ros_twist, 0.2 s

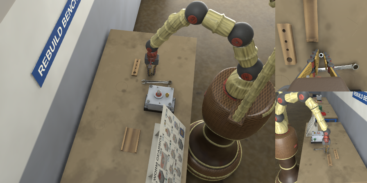R 601 45 21, 0 0 -100, -91 -40 0, 16. Base. Camera 62 962 1465, 32 -43 -85, -84 -54 -4

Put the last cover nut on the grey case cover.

twist: {linear: {x: -0.018, y: 0.009, z: 0.155}, angular: {x: 0.00, y: -0.02, z: 1.26}}
gripper: {position: 0.000}
cmd_vel: {linear: {x: 0.000, y: 0.000}, angular: {z: 0.00}}
